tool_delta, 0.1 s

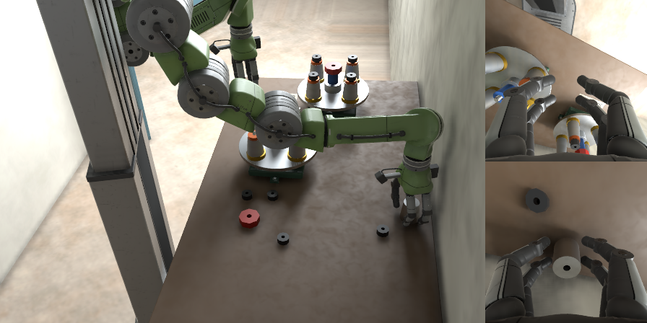R 323 938 933, 0 100 0, -12 0 99, 48, tips 19 -32 147, 18 32 147, -18 32 147, -18 -32 147. L -57 782 1327, 0 100 0, -20 0 98, 33, tips 19 24 146, 18 -25 146, -18 -25 147, -18 24 146. Base. Camera 960, -5 63 78, 100 8 0

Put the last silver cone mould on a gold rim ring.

R499501500500500500501t500500500i500501501m500500500r500500500 L500500500500500500499t500500500i500500500m500500500r500500500 B500500500
